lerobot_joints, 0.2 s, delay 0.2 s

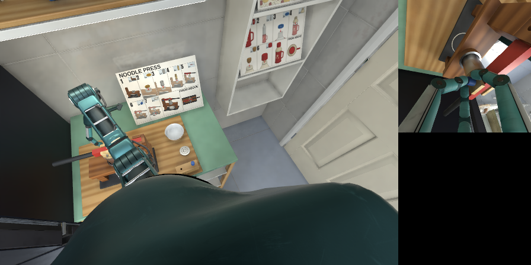R joints -13 40 73 1 -91 -156, 562 160 239, -31 21 -93, -94 9 33, 15, tips 0 -1 149, 20 12 152, -20 12 154. Torso joints 832. Base. Camera 89 -30 890, 44 -22 -87, -45 -89 0
{"j1.pos": -13.5, "j2.pos": 39.9, "j3.pos": 73.1, "j4.pos": 1.0, "j5.pos": -90.5, "j6.pos": -155.5, "grip.pos": 10, "thumb_x.pos": 0.0, "thumb_y.pos": -1.4, "thumb_z.pos": 148.9, "index_x.pos": 20.0, "index_y.pos": 11.6, "index_z.pos": 152.4, "middle_x.pos": -20.4, "middle_y.pos": 11.8, "middle_z.pos": 154.1, "t1.pos": 831.8, "forward.pos": 0.0, "left.pos": 0.0, "turn_left.pos": 0.0}

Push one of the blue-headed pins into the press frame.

{"j1.pos": -13.5, "j2.pos": 39.9, "j3.pos": 73.0, "j4.pos": 1.0, "j5.pos": -90.5, "j6.pos": -155.5, "grip.pos": 9, "thumb_x.pos": 0.0, "thumb_y.pos": -0.8, "thumb_z.pos": 148.5, "index_x.pos": 19.7, "index_y.pos": 10.9, "index_z.pos": 153.4, "middle_x.pos": -18.6, "middle_y.pos": 10.7, "middle_z.pos": 154.3, "t1.pos": 831.8, "forward.pos": 0.2, "left.pos": 0.0, "turn_left.pos": 0.0}
